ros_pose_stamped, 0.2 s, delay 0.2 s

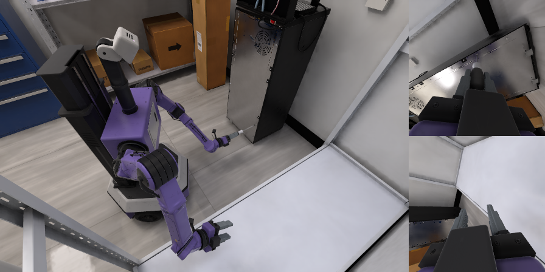R 440 -445 444, 81 31 -50, -21 -64 -74, 47. L 600 243 242, 89 46 0, -29 57 -77, 29. Base. Camera 354 -671 1312, 2 65 -76, 100 -6 -3
right_pose: {position: {x: 0.4404, y: -0.4446, z: 0.4441}, orientation: {x: -0.821, y: 0.278, z: -0.382, w: 0.319}}
right_gripper: {position: 0.0470}
left_pose: {position: {x: 0.6004, y: 0.2435, z: 0.2421}, orientation: {x: -0.442, y: 0.551, z: -0.143, w: 0.693}}
left_gripper: {position: 0.0294}
base: {forward: 0.0000, left: 0.0000, turn_left: 0.000}

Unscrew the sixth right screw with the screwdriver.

right_pose: {position: {x: 0.4404, y: -0.4446, z: 0.4442}, orientation: {x: -0.821, y: 0.278, z: -0.382, w: 0.319}}
left_pose: {position: {x: 0.5993, y: 0.2430, z: 0.2436}, orientation: {x: -0.456, y: 0.540, z: -0.161, w: 0.689}}
left_gripper: {position: 0.0197}
